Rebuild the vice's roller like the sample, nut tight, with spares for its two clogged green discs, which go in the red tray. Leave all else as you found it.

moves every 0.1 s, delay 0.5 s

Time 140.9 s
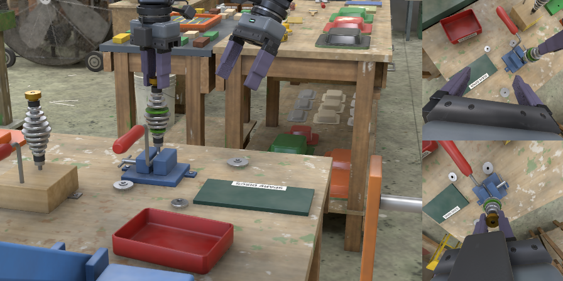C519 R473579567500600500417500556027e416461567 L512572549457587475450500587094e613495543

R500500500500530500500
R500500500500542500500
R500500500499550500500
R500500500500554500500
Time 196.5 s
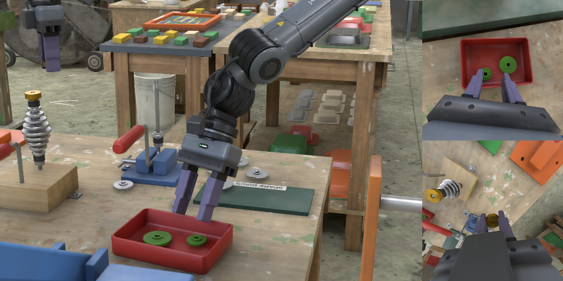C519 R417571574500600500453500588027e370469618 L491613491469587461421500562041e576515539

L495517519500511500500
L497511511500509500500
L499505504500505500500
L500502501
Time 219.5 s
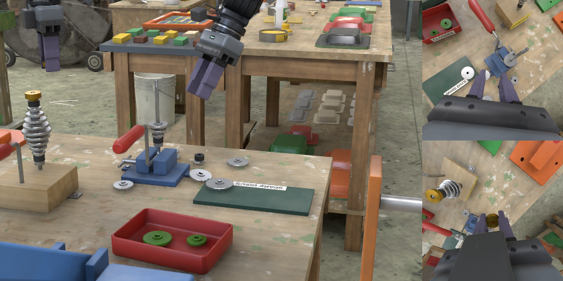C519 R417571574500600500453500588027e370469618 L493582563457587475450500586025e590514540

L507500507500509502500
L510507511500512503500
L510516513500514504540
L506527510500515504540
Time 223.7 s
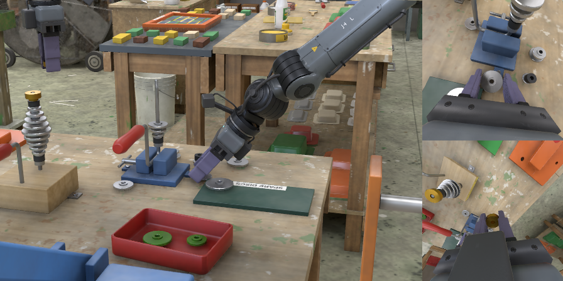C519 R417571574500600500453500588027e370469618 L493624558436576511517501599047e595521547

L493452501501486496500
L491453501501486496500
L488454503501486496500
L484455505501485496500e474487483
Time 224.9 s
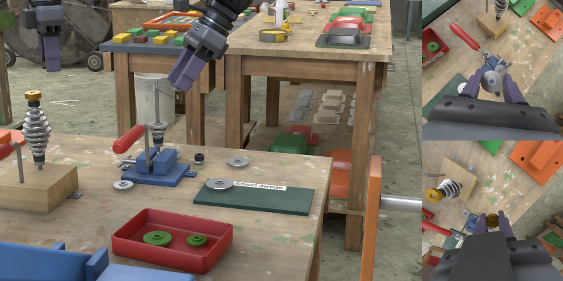C519 R417571574500600500453500588027e370469618 L481575562448584484468498595047e585506535

L501506500e500498500
L500504501e502501500
L500503500
hold
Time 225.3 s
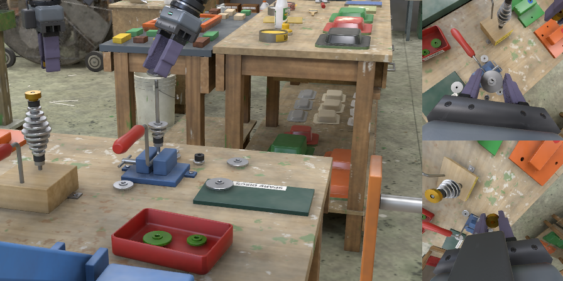C519 R417571574500600500453500588027e370469618 L471571565456586476451500587047e558504534

hold
hold
L500503501
L500506501
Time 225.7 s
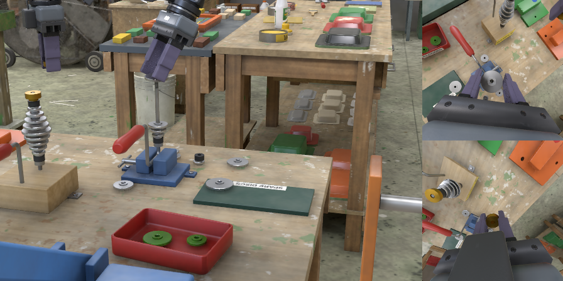C519 R417571574500600500453500588027e370468618 L470573565457587475450500587047e556503534

L500508500
L500508499
L500506500
L500504500
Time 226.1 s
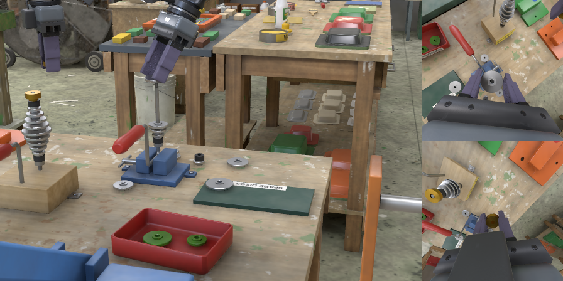C519 R417571574500600500453500588027e370469618 L470574565457587475450500587047e556503534

hold
hold
hold
L500506500
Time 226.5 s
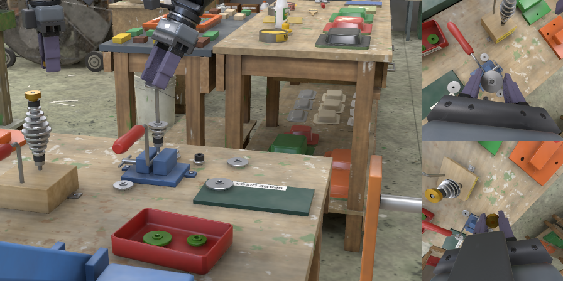C519 R417571574500600500453500588027e370469618 L470577565457587475450500587047e557505534

L500514500
L500524501
L500532500
L500530500
L500524500
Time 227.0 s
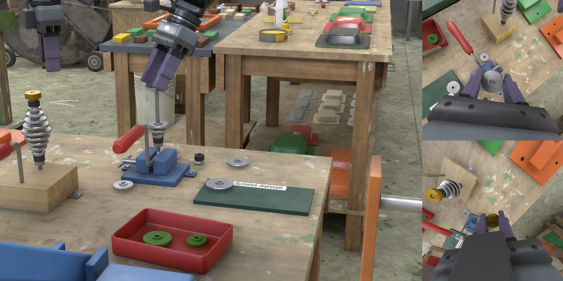C519 R417571574500600500453500588027e370469618 L470578565457587475450500587047e558505534

L500515500
L501509500500499500513
L500504500
hold
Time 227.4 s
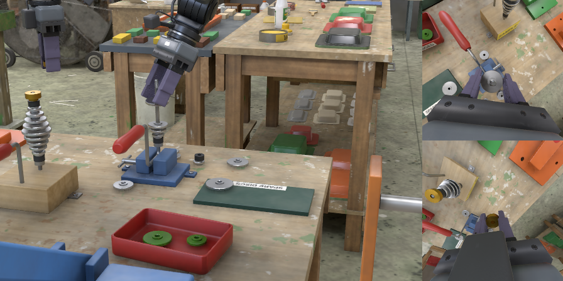C519 R417571574500600500453500588027e370469618 L470588565457587475450500587047e560510536

L500500500
hold
hold
hold
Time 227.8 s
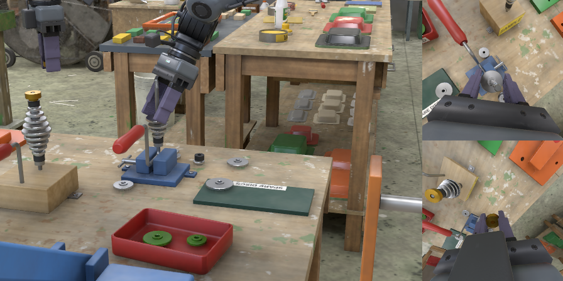C519 R417571574500600500453500588027e370469618 L470596565457587475450500586047e560512537

L505498502
L513495504
L526494503
L536496498500501500509
L540504486e539482493
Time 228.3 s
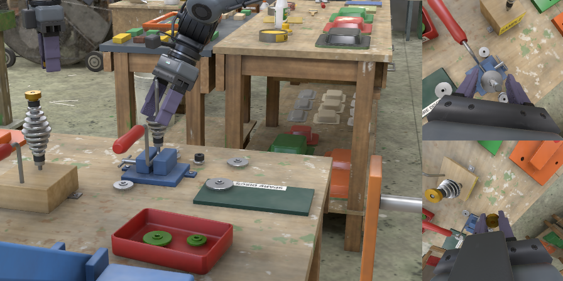C519 R417571574500600500453500588027e370469618 L470596565457587475449500586060e560512537

L538512475e541480494
L533518469e537484498
L528523467
L523527466
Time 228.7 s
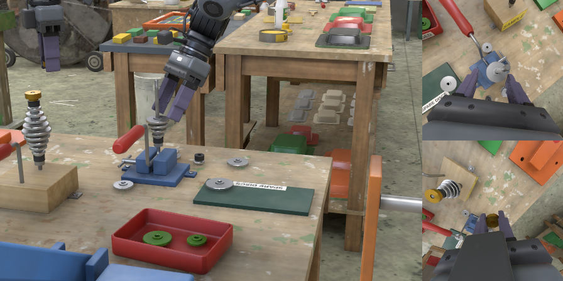C519 R417571574500600500453500588027e370469618 L479594567457587475450500586060e565511536

L519529468e524510510
L514529475e517515511
L509526484
L503519491
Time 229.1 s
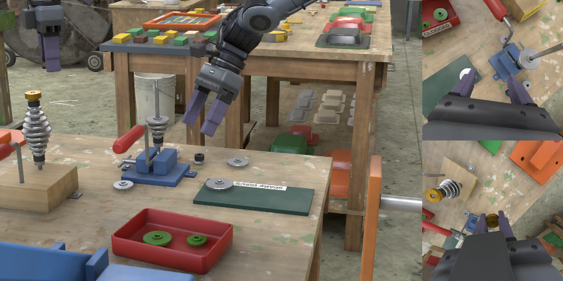C519 R418571574500600500453500588027e370469618 L494600555457587475450500587069e582504534

L501512496
L501506499
hold
hold
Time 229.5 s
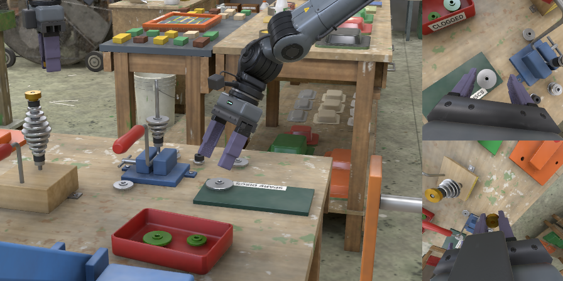C519 R418571574500600500453500588027e370468618 L502613543457587475450500587069e592506537

hold
L500505500
L500511500e501510505
L500512501e503513507
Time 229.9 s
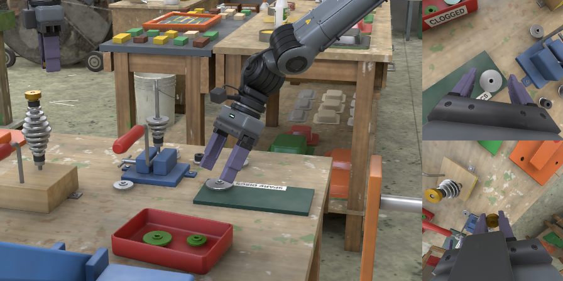C519 R417571574500600500453500588027e370468618 L503617541457587475450500587069e591509538

L500509500e503511506
L500505499
hold
hold
L500500500500500500460
